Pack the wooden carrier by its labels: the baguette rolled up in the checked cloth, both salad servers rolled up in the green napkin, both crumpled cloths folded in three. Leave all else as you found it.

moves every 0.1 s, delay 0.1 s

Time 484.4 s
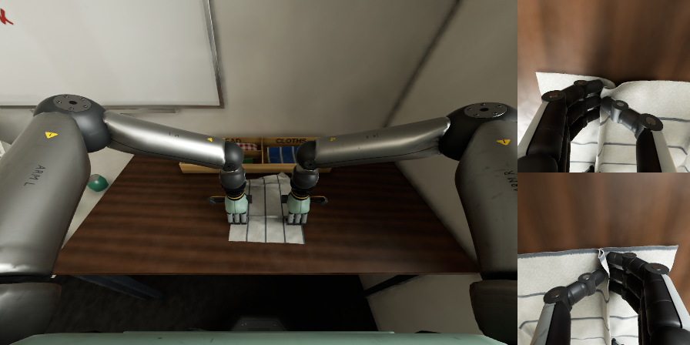C546 R536650336500600500500500400002t500494640i523512644m500513644r477512644e595541313 L483650336500600500501500600000t500505639i523491644m500490644r477490644e422540318 E500546

Rt500504499i500497500m500495499r500497500 L500501501t500497500i500502500m500504500r500503500
R500503501t500504499i500497500m500494499r500497500 L499501501t500497499i500502500
R501503502t500505499i500497500m500493499r500497500 L499501501t500497499i500502500m500504500r500502500
Lt500496499i500502500m500505499r500503500
Rt500505498i500497500m500492499r500498500 Li500502500
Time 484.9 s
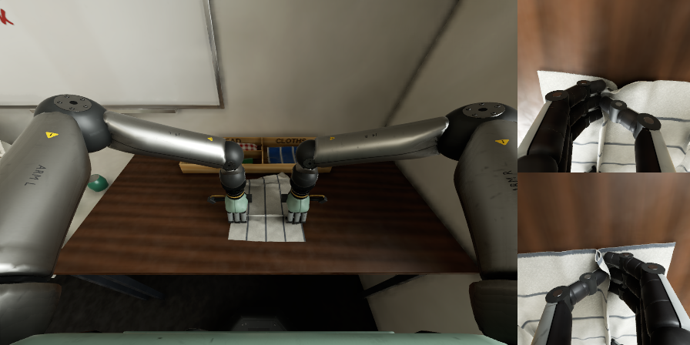C546 R536650337500600500500500400001t500495641i523509644m500514645r477508644e595542314 L483650337500600500501500600000t500503640i523494644m500491645r477493644e422540318 E500546

Rt500506497r500497499
Ri500497499m500491498 L500501501t500495499i500502500m500506499r500502500
Lt500495498
Lt500495498i500502500m500507498r500502500
Lt500494498m500508498
Li500502500r500502500
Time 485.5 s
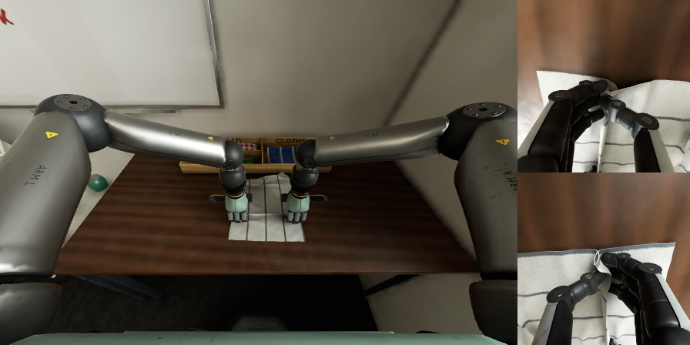C546 R536650337500600500500500400000t500496641i523506644m500514645r477506644e595542314 L483650337500600500501500600000t500502641i523497644m500490646r477496644e422540318 E500546

Lr500502499
Lt500494497m500509497r500503499
Li500502499m500510497
Lr500503499
Lt500494497
Li500501500
R501503500
R501498500 L499498500
R501493501 L499493500t500493497
R500487500t500506498m500491498r500498500e499490499 L500487500m500510497e500490498
R500482499 L500482500e500488498
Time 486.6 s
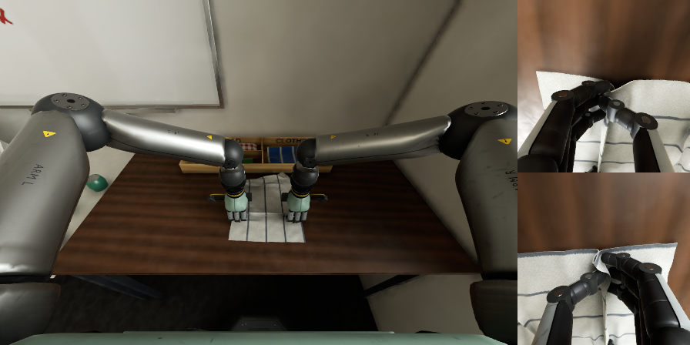C546 R536649337500600500500500400000t500496641i523506644m500513646r477506644e595541313 L483648337500600500501500600000t500501641i523499643m500490647r477498644e422539317 E500546

R500479500 L500479501i500501500r500502500e500489498
R500477502t500508497i500499500m500491497r500498500 L500477503m500512496e499487497
R500474504i500498500m500490497 L501475504t500493497e499484496
R500474504 L501474505i500501500
R500483502t500508496i500498500m500489496r500498499 L500482503m500512495r500501500
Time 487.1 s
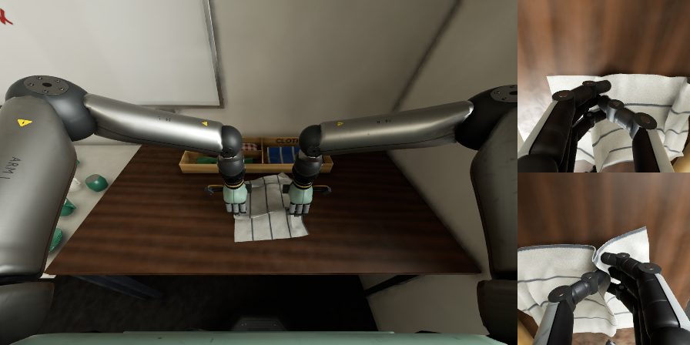C546 R536638338500600500500500400000t500496642i523505644m500513647r477504644e596533311 L483637339500600500501500600000t500501641i523500643m500489648r477500644e421531316 E500546

Rt500509496r500498499 Lt500492496i500501500m500513495
R500499500m500488496 Li500501500
Ri500499500 Lr500501500
Rr500498500 Lt500494497m500512495
Ri500499500 Lt500501500i500497501m500509497r500497501
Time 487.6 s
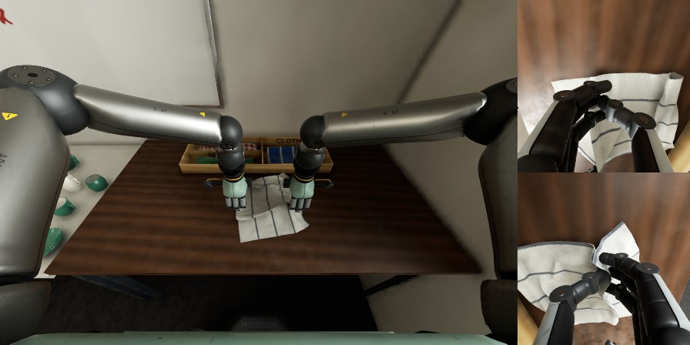C546 R536634339500600500500500400000t500497642i523503644m500513647r477503644e596531310 L483633340500600500501500600000t500500641i523501643m500489648r477501644e421529315 E500546

R500502498t500509495i500499500 Lt500504501i500494502m500505498r500494502
R500509497m500487496 L501500497t500517504i500482504m500493500r500482504
R499514497i500499500 L502501496t500531503i500470503m500483500r500470503
R499516496 L502502496t500534502i500468501m500477499r500467501
R500516496t500510495r500499499 L502502496t500528501i500476500m500480500
